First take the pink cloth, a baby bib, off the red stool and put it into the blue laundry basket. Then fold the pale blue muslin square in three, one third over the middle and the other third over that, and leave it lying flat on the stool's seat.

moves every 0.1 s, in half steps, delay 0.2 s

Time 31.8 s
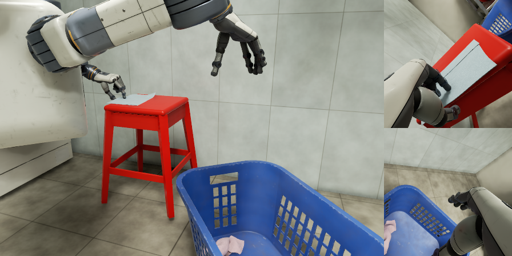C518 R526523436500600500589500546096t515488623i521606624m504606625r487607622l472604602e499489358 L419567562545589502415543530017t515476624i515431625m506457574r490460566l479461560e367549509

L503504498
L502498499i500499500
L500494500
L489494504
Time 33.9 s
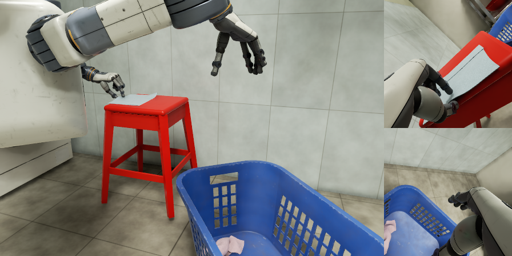C518 R526523436500600500589500546096t515488623i521606624m504606625r487607622l472604602e499489358 L419565562549587501417547529004t515468624i516441626m506457574r490460566l479461560e366548510

L505492497512500533500t500496500i501505500
L502496499506500519500t500496500i501505499
Lt500496500i501506499
L500500500500500500500t500495500
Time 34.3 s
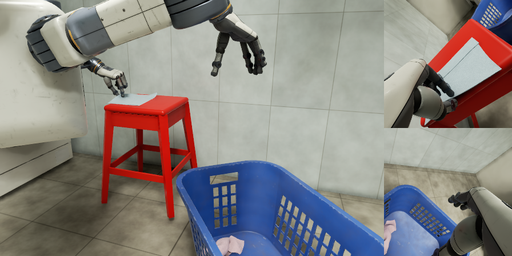C518 R526523436500600500589500546096t515488623i521606624m504606625r487607622l472604602e499489358 L420563562528596509408523532000t515463624i517446626m506457574r490460566l479461560e364544512

Lt500494500
Lt500492499i500502499
Lt500494498i500506498
L503496498502500508500t501489496i501510496m500500498r500500499l500499498
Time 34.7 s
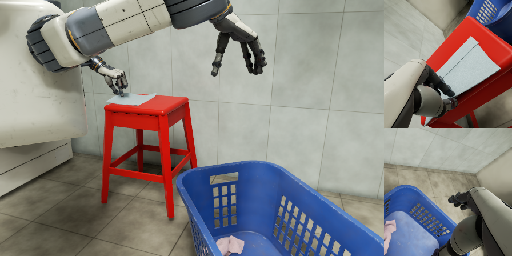C518 R526523436500600500589500546096t515488623i521606624m504606625r487607622l472604602e499489358 L420563562527596509408523532000t515463626i517447626m506457574r490460566l479461560e364544512

L508484498506500519500t501485495i502514495m500500497r500500497l500500497
L516472496509500527500t502483495i503514495m500500497l501500497
L525466491511500531500i503514495m500500497r500500497l501500497
L536464486511500531500t501483494m500500497r500500497
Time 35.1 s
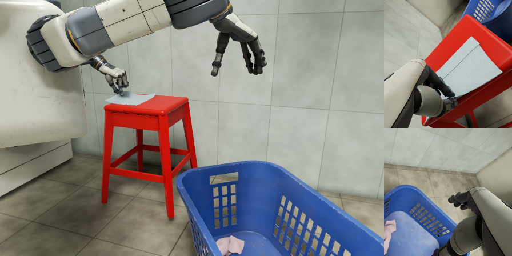C518 R526523436500600500589500546096t515488623i521606624m504606625r487607622l472604602e499489358 L421561562518598512406513533000t515463626i517449625m506457572r490460564l479461558e363540514

L548464484511500531500t500483494i500515494m500500497l500500498
L556470482511500531500m500500497r500500497l500500498
L560478480512500530500m500500497l500500498
L560488480512500530500m500500497r500500497l500499498
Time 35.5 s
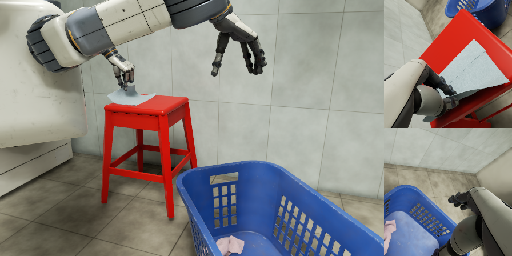C518 R526523436500600500589500546096t515488623i521606624m504606625r487607622l472604602e499489358 L429553559493598520406487533000t516462625i518448626m506457568r491460561l479461555e366528523

L560502480511500531500m500500497l500499498
L555514483511500531500m500500497r499499498
L548524484510500529500m500499498l500499499
L539530487509500525500l500499499
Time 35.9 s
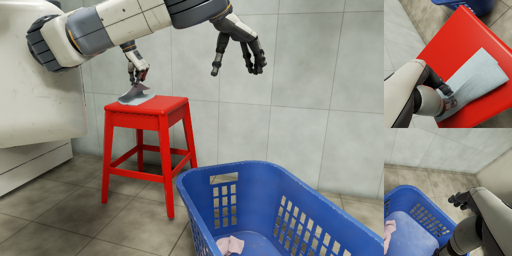C518 R526523436500600500589500546096t515488623i521606624m504606625r487607622l472604602e499489358 L441552555470591529413462531000t515462625i516447626m507456565r491460558l479460552e376505532

L531530489507500521500m500499499r500499499e568444507
L521524493503500514500l500499499
L510512497r500498499
hold
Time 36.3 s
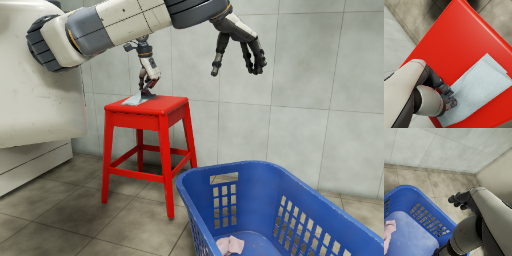C518 R526523436500600500589500546096t515488623i521606624m504606625r487607622l472604602e499489358 L448557552453581534422444527000t514461625i516447626m506455563r490459557l478459551e390490534

hold
hold
hold
hold
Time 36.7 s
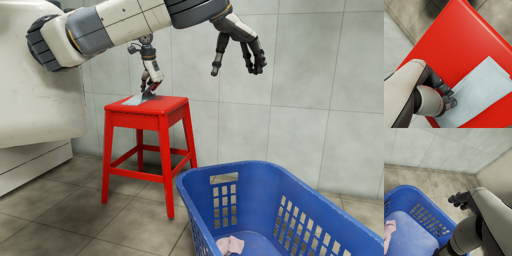C518 R526523436500600500589500546096t515488623i521606624m504606625r487607622l472604602e499489358 L449558552453581534422443527000t514461625i516447626m506455563r490457556l478458551e391490534

hold
L503500498t501486496i502514495m500500501
L505498497t501498498i501502499m500501504r500501504l501501503
L510494497501500497500t501512499i499486500m500499507l501502507
L516490496498500492500t501518499i499482499m500501510r500502506l501502505
L521482493495500487500t500518500i498479499r500501503l500501503
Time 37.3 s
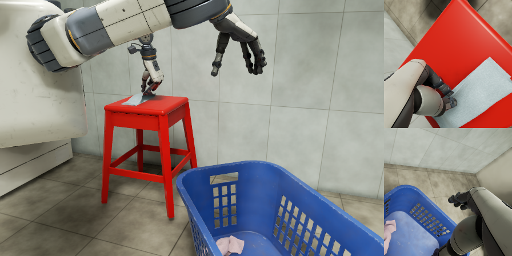C518 R526523436500600500589500546096t515488623i521606624m504606625r487607622l472604602e499489358 L450558551453581535422443527000t514462625i516447626m507456565r490458558l478459552e391490534

L523474492494500481500t500510500i499488499l500500502
L523464492491500473500i500496500r500500502l500500502
L520460498488500467500
L501478527490500471500r500500502l500500502
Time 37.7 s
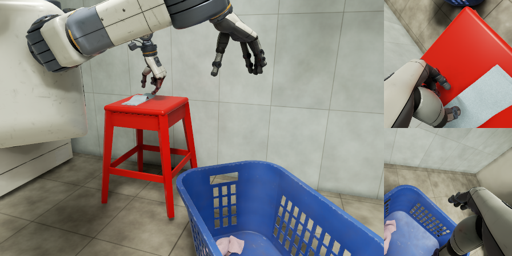C518 R526523436500600500589500546096t515488623i521606624m504606625r487607622l472604602e499489358 L455553550463588531416454529023t515479624i515427625m507457574r490459562l478460557e387491534

L485500555491500475500r500500502
L477512566491500475500r500500502
L477512568491500475500l501501500
L477512568491500475500
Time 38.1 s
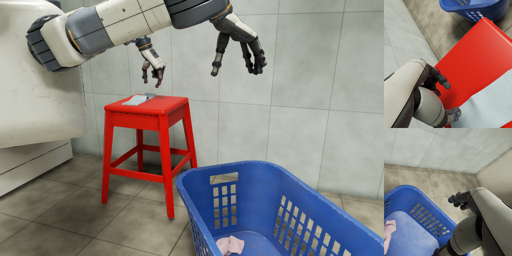C518 R526523436500600500589500546096t515488623i521606624m504606625r487607622l472604602e499489358 L455550557483596524408476532023t515480624i515427625m507457574r490459565l478460559e379500533

L477512566493500476500
L482510554496500481500
L488508539498500488500
L493504520499500494500
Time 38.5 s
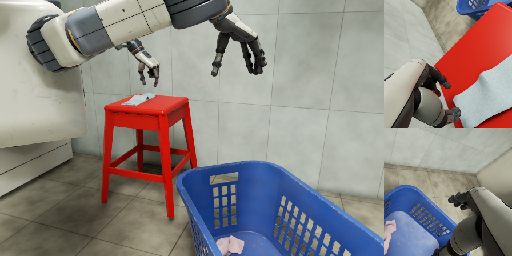C518 R526523436500600500589500546096t515488623i521606624m504606625r487607622l472604602e499489358 L451553571502598517406496533023t515480624i515427625m507457574r490460566l479461559e377504532

hold
hold
hold
hold
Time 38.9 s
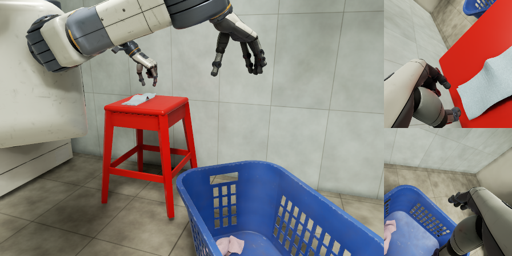C518 R526523436500600500589500546096t515488623i521606624m504606625r487607622l472604602e499489358 L450553575506598517406500533023t515480624i515427625m507457574r490460566l479461559e378503533

L487504461498502501500
L475508423
L470508411e438596459
L471508420500498500500e451572459
L480518449
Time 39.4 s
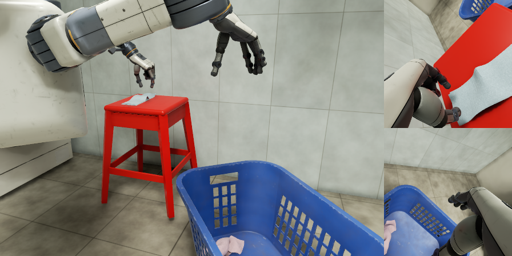C518 R526523436500600500589500546096t515488623i521606624m504606625r487607622l472604602e499489358 L446554564506599516406500534023t515480624i515427625m507457574r490460566l479461559e368518527

L495526482
L499530498
L498530501
L500526500
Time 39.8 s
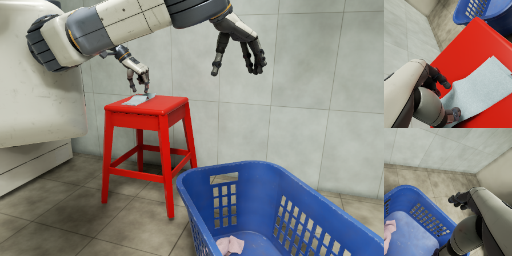C518 R526523436500600500589500546096t515488623i521606624m504606625r487607622l472604602e499489358 L443559555506599516406500533023t515480624i515427625m507457574r490460566l479461559e364524523

L500518500
L500510500
L500506500
L500504500
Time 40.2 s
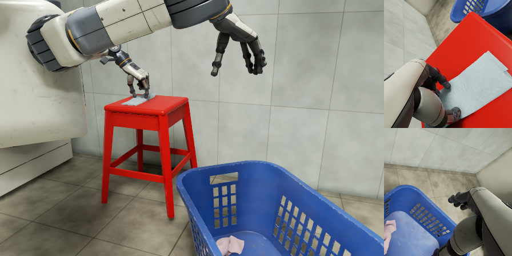C518 R526523436500600500589500546096t515488623i521606624m504606625r487607622l472604602e499489358 L443564555506599516406500533023t515480624i515427625m507457574r490460566l479461559e364525523

hold
hold
L500488500t500503500i500497500
L500468500t500512500i499485500
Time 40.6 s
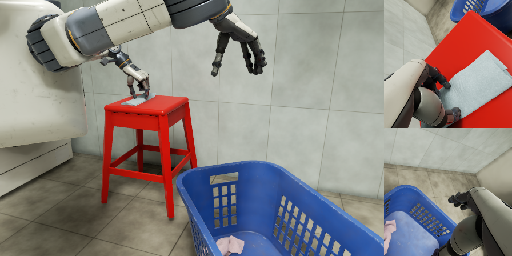C518 R526523436500600500589500546096t515488623i521606624m504606625r487607622l472604602e499489358 L443564555506599516406500533023t515480624i515427625m507457574r490460566l479461559e364525523

L500434500i500486500
L499406498i500491500
L500394496
L499398494
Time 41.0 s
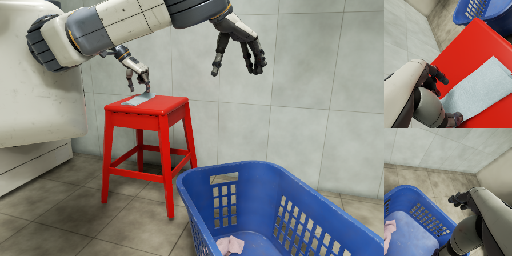C518 R526523436500600500589500546096t515488623i521606624m504606625r487607622l472604602e499489358 L443551555506599516406500533040t515491624i515414625m507457574r490460566l479461559e365523525

L499416494
L499442494
L499470498
hold
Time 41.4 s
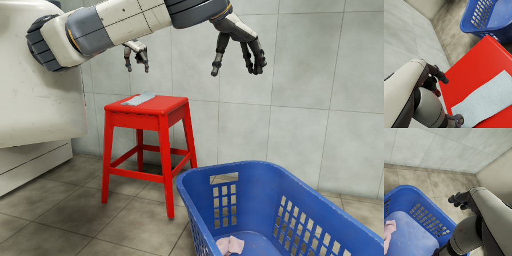C518 R526523436500600500589500546096t515488623i521606624m504606625r487607622l472604602e499489358 L442532554506599516406500533041t515492624i515414625m507457574r490460566l479461559e369517528

L500500500
hold
hold
hold
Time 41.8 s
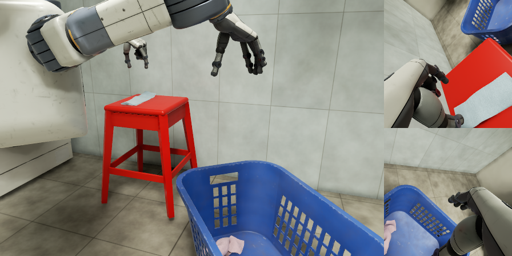C518 R526523436500600500589500546096t515488623i521606624m504606625r487607622l472604602e499489358 L442531554506599516406500533041t515492624i515414625m507457574r490460566l479461559e369516528

hold
hold
hold
hold
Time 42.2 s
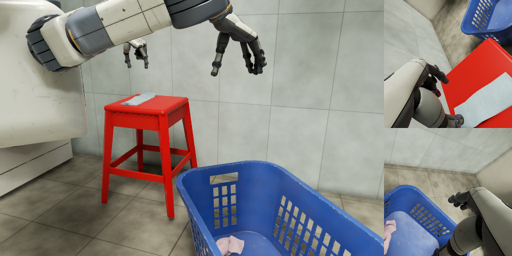C518 R526523436500600500589500546096t515488623i521606624m504606625r487607622l472604602e499489358 L442531554506599516406500533041t515492624i515414625m507457574r490460566l479461559e369516528

done
